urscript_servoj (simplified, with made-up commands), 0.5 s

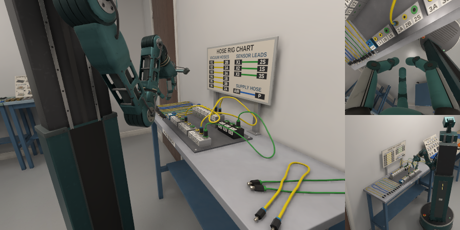R joints -108 21 138 -7 -110 -163, -45 371 1072, -17 14 -97, -2 -99 -14, 19, tips 0 -18 153, 15 9 152, -15 9 152. Torso joints 729. Base. Camera 510 -223 1230, -63 71 -30, 76 65 -6
servoj([-1.8841, 0.3607, 2.4051, -0.1256, -1.9155, -2.8453])
rq_move(223)
set_thumb([0.000, -0.018, 0.153])
set_index([0.015, 0.009, 0.152])
set_middle([-0.015, 0.009, 0.152])
set_torso([0.729])
set_base([0.000, 0.000, 0.0000])

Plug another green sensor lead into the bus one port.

servoj([-1.9696, 0.3736, 2.5285, -0.5253, -1.9764, -2.9064])
set_base([0.000, 0.000, 0.0004])
